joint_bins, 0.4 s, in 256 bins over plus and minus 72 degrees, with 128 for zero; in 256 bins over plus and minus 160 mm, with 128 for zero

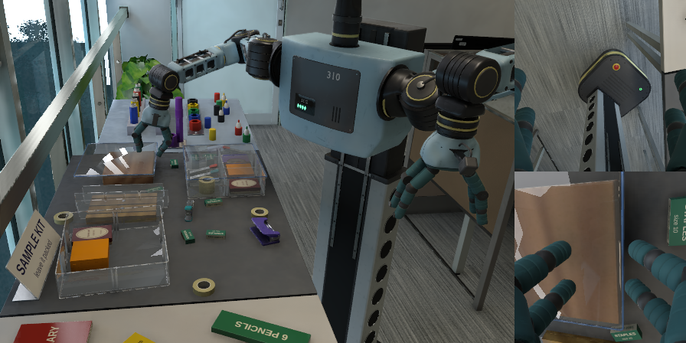R joints 95 129 -110 127 69 -69 -139, 259 -522 871, 18 -13 -97, -76 61 -23, 44, tips 19 -30 131, 19 30 131, -19 30 131, -19 -30 131. L joints 44 129 -33 135 -58 83 -30, 271 389 1064, 0 0 -100, 67 -74 0, 112, tips 19 66 131, 19 -66 131, -19 -66 131, -19 66 131. Torso joints 683. Base. Camera 985 691 1451, -63 -65 -42, -73 68 4

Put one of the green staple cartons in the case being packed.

135 111 120 132 130 117 192 73 128 130 129 128 127 129 128 127 129 128 127 129 128 128 128 128 128 128 128 255 128 128 128 128 128 128 128 128 128 128 128 128 128 128 128 128
